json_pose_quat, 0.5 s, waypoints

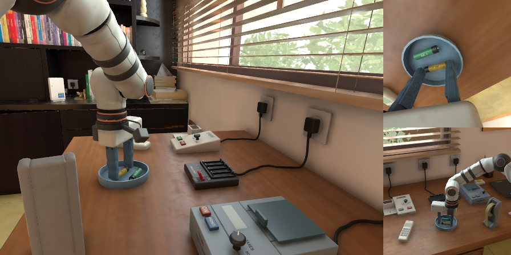R 468 -307 23, 0 0 -100, -98 17 0, 55. Camera -19 -530 283, 96 9 -27, 10 -99 4
{"arm": {"position": [0.468, -0.307, 0.023], "rotation": [0.001, 0.643, -0.766, -0.001], "gripper": 0.055}}

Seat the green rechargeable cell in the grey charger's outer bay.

{"arm": {"position": [0.465, -0.307, 0.043], "rotation": [0.000, 0.643, -0.766, 0.000]}}
